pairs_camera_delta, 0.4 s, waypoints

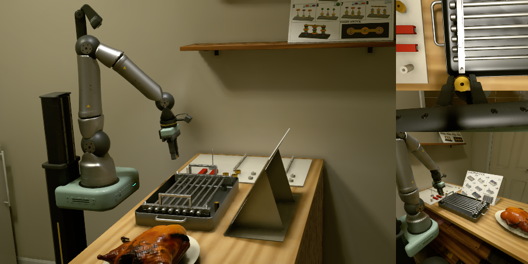R -94 95 2024, 17 97 19, -23 23 -94, 25. Base. Camera 690, -4 -97 -23

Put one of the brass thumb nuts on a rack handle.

position x=+8 y=+34 z=+6 rotation rx=+0.0 ry=+0.0 rz=+0.1 grip=-25
